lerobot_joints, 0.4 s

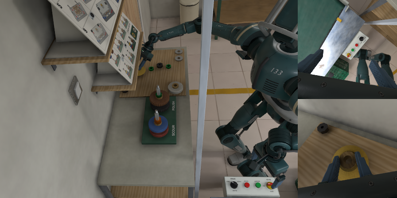R joints 74 70 -87 53 -53 43 -52, 584 -580 874, 67 19 -71, 28 -96 1, 36. L joints -15 108 25 120 110 -89 36, 349 360 1012, 0 0 -100, 0 -100 0, 110. Torso joints 346. Base. Camera 781 654 1906, -13 -66 -74, -94 31 -12
{"right_j1.pos": 73.9, "right_j2.pos": 70.0, "right_j3.pos": -86.7, "right_j4.pos": 53.3, "right_j5.pos": -53.2, "right_j6.pos": 42.9, "right_j7.pos": -51.6, "right_grip.pos": 33, "left_j1.pos": -14.6, "left_j2.pos": 108.4, "left_j3.pos": 24.5, "left_j4.pos": 119.7, "left_j5.pos": 109.9, "left_j6.pos": -88.8, "left_j7.pos": 35.8, "left_grip.pos": 100, "t1.pos": 346.2, "forward.pos": 0.0, "left.pos": 0.0, "turn_left.pos": 0.0}

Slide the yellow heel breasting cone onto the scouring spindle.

{"right_j1.pos": 79.3, "right_j2.pos": 82.1, "right_j3.pos": -90.2, "right_j4.pos": 83.8, "right_j5.pos": -72.2, "right_j6.pos": 37.3, "right_j7.pos": -25.7, "right_grip.pos": 24, "left_j1.pos": -14.6, "left_j2.pos": 108.4, "left_j3.pos": 24.5, "left_j4.pos": 119.7, "left_j5.pos": 109.9, "left_j6.pos": -88.8, "left_j7.pos": 35.8, "left_grip.pos": 100, "t1.pos": 346.3, "forward.pos": 0.0, "left.pos": -0.1, "turn_left.pos": 0.0}
